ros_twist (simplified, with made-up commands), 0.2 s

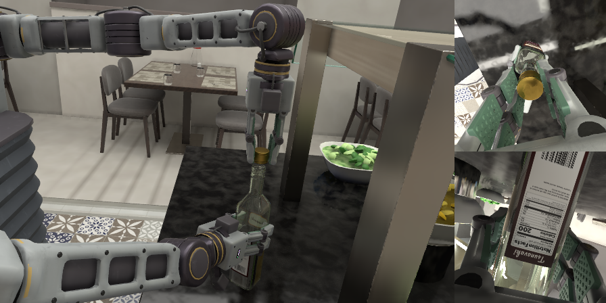R 715 -25 999, 56 79 -25, -81 58 0, 61. L 716 -21 1185, 0 -1 -100, 100 1 0, 29. Camera 633 -665 1451, 2 92 -39, 100 1 8

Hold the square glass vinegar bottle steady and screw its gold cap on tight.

right_twist: {linear: {x: 0.000, y: 0.000, z: 0.000}, angular: {x: 0.00, y: 0.00, z: 0.00}}
right_gripper: {position: 0.051}
left_twist: {linear: {x: -0.002, y: -0.006, z: -0.026}, angular: {x: 0.00, y: 0.00, z: 0.00}}
left_gripper: {position: 0.020}
